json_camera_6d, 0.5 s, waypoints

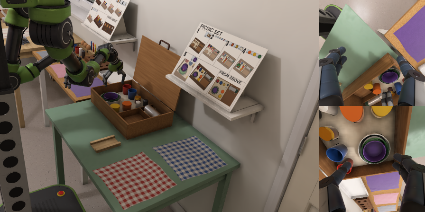R -278 -144 1954, -17 81 56, -87 15 -48, 97, tips 0 -58 145, 12 57 146, -12 57 146. L -510 -149 1897, -9 86 50, 30 -45 84, 118, tips 0 68 146, 12 -67 147, -12 -67 147. Base. Camera 1027, 9 -86 -49
{"right": {"position": [-0.278, -0.144, 1.954], "rotation": [0.470, 0.564, -0.679, -0.867, 0.149, -0.476], "gripper": 0.097, "thumb": [0.000, -0.058, 0.145], "index": [0.012, 0.057, 0.146], "middle": [-0.012, 0.057, 0.146]}, "left": {"position": [-0.510, -0.149, 1.897], "rotation": [-0.949, -0.225, 0.219, 0.301, -0.450, 0.841], "gripper": 0.118, "thumb": [0.000, 0.068, 0.146], "index": [0.012, -0.067, 0.147], "middle": [-0.012, -0.067, 0.147]}, "base": [0.000, 0.000, 0.000]}

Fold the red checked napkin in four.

{"right": {"position": [-0.218, -0.123, 1.929], "rotation": [-0.128, 0.763, -0.633, -0.954, -0.269, -0.132], "gripper": 0.097, "thumb": [0.000, -0.058, 0.145], "index": [0.012, 0.057, 0.146], "middle": [-0.012, 0.056, 0.147]}, "left": {"position": [-0.510, -0.149, 1.897], "rotation": [-0.949, -0.225, 0.219, 0.301, -0.451, 0.840], "gripper": 0.118, "thumb": [0.000, 0.068, 0.146], "index": [0.012, -0.067, 0.147], "middle": [-0.012, -0.066, 0.147]}, "base": [0.000, 0.000, 0.000]}
